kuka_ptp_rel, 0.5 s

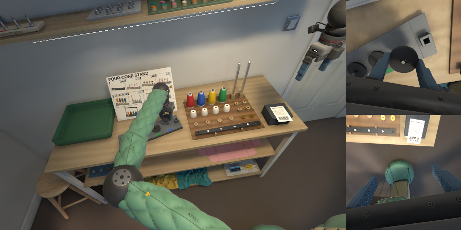R joints 148 49 -119 118 -51 90 -120, 580 -212 424, 0 0 -100, 0 -100 0, 110. L joints 100 42 -106 80 99 -82 -6, 921 314 96, 0 0 -100, -67 -74 0, 53. Torso joints 574. Base. Camera 271 464 855, 64 -19 -75, -39 -91 -11

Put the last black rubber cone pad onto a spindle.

R: PTP_REL {A1 0.19, A2 -0.06, A3 0.13, A4 -0.24, A5 0.23, A6 0.28, A7 -0.08}
L: PTP_REL {A1 -2.14, A2 -0.40, A3 -2.23, A4 -0.24, A5 -0.77, A6 3.91, A7 0.04}
L: GRIP(43.1)
SET_torso({t1 -3.6})
